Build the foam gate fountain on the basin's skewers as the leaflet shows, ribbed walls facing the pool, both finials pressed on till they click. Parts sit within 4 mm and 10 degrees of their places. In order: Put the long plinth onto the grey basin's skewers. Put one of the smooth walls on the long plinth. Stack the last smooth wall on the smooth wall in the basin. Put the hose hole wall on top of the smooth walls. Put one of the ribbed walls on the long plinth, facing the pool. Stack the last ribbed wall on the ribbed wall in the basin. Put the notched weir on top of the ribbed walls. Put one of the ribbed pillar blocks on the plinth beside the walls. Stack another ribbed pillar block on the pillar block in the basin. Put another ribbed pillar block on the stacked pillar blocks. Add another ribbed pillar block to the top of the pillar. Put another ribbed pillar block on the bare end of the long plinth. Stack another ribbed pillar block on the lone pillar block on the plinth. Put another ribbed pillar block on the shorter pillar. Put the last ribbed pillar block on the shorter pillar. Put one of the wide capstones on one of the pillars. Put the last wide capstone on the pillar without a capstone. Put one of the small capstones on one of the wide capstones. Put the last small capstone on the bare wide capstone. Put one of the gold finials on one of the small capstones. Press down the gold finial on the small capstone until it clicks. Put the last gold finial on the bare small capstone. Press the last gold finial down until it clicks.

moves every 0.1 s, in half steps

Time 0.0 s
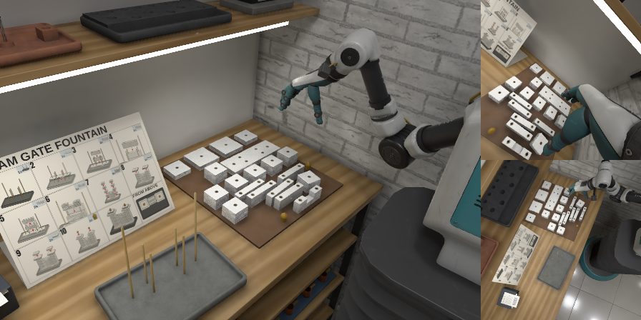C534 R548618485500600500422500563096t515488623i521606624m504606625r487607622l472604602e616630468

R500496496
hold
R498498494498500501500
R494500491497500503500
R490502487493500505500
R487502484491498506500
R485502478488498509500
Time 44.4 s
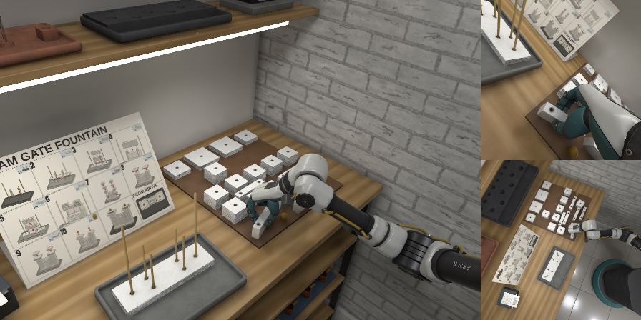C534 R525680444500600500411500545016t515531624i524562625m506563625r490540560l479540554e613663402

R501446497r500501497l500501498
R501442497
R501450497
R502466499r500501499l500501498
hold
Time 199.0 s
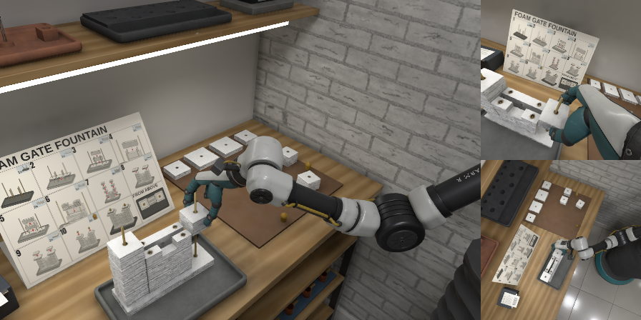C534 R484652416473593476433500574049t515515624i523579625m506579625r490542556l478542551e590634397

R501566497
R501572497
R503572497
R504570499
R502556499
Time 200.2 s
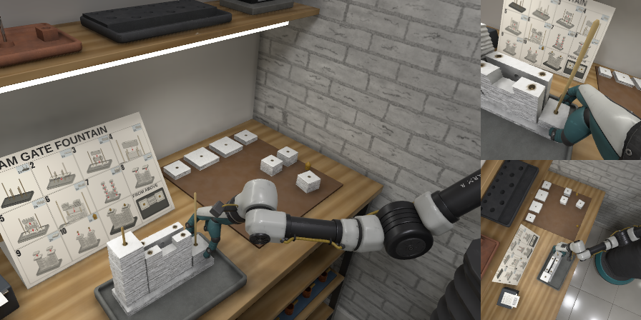C534 R485677415473593476433500574049t515515624i524579625m506579625r490542556l478542551e594638396

Rt500498500i500502500m500502500
Rt500496500i500504500m500504500
Rt500490500i500510500m500510500r500499502l500499501
R501496497t500489500i500511500m500511500r500497503l501497503
Rt500493500i500507500m500507500r500499506l501498505
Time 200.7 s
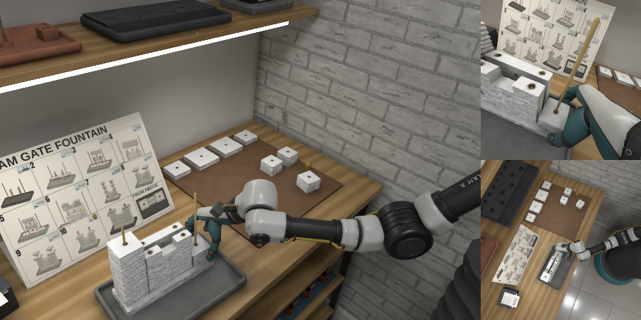C534 R485677416473593476433500574072t515503624i524590625m506590625r490540559l478539553e594638396

Ri500502500r500499504
Rr500500503l500500502
Rr500500502l500500502
R510486505t500504500i500498500m500499500r500500504l500500504
R524468518t500510501i500495501m500495500r500500502l501500502
R541456540t500504500i500498500m500498500r500500502l501500502
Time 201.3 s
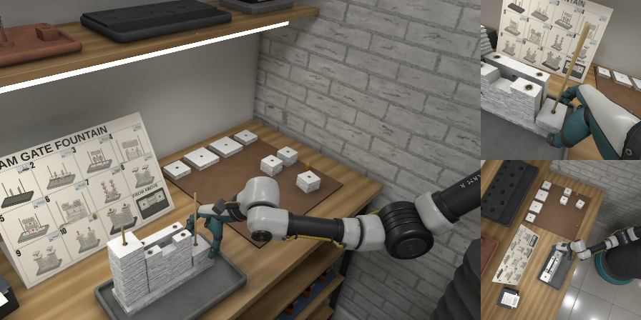C534 R486675417473593476433500574068t515506625i524589626m506590625r490540565l479539559e596639398

R555450558t500510500i500494500m500494500r500501499l500500499
R560458575501498497500t500497499i500500499m501500500r500500501l500500501
R558468589t500496500i500501500m500501500
R556482598503496497500m500502500
R554492604502496495500
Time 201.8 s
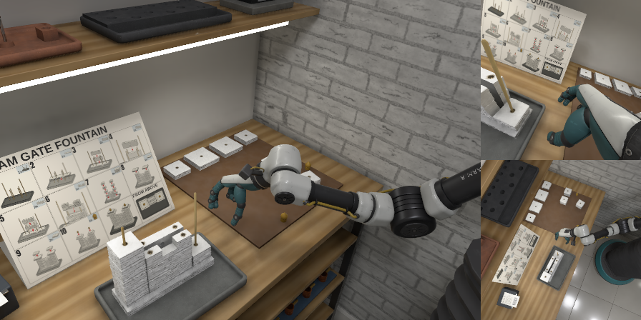C534 R500667438474594477432500574066t515507625i524588626m506588625r490540566l479539560e607641418

R551498602502496495500
R549500603503498497500
R549502603503498497500
R548502606503498497500
R548504606503498497500
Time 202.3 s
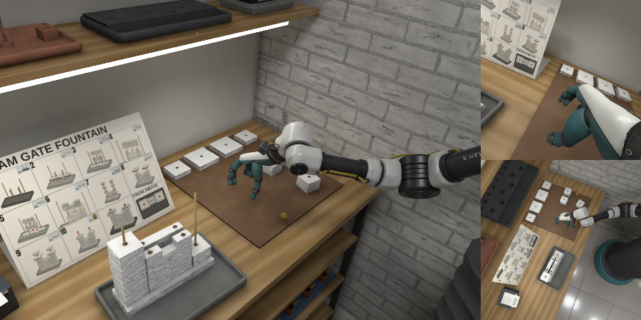C534 R511668463478595478430501572067t515506625i524588626m506588625r490540566l479539560e619633441

R550504605503498497500
R552504604503498497500
R551504602503498497500
R552506604503498497500
R551506602
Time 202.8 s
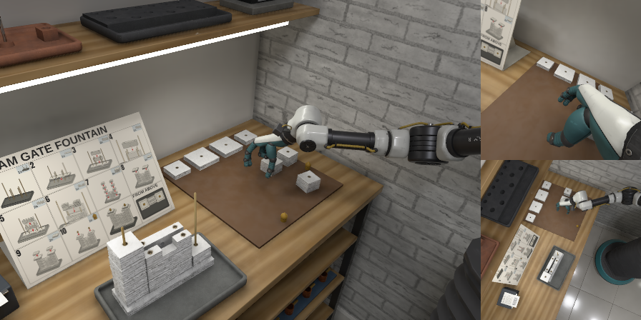C534 R523670491481596479429501570067t515506625i524588626m506588625r490540566l479539560e627619456

R555506603504500499500
R555508597506500498500
R552510583
R541510561504502499500
R527506537
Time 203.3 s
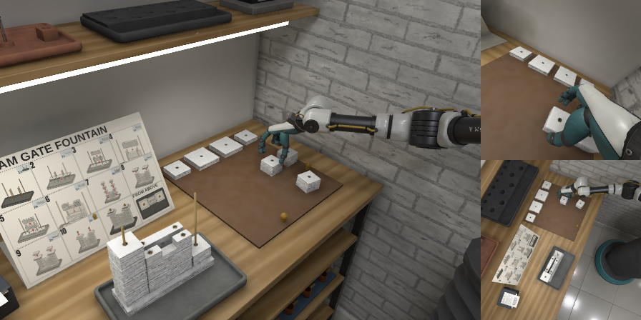C534 R536673517483597482429501570067t515506625i524588626m506588625r490540566l479539560e627612461

R512500515
hold
hold
hold
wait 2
R502494495
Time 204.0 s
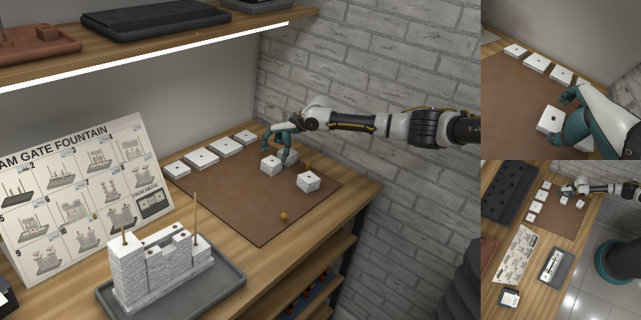C534 R538674520483597483429500570067t515506625i524588626m506588625r490540566l479539560e626612461

R502494493
hold
hold
hold
R503508497
R503522497
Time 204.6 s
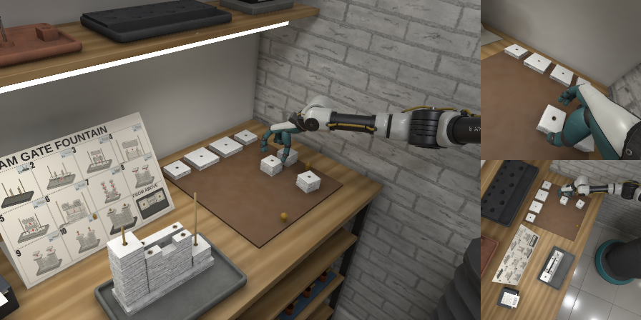C534 R538674520483597483429500570067t515506625i524588626m506588625r490540566l479539560e626612461

R502530495
R500528496
R501522497
R502516495
R502506495
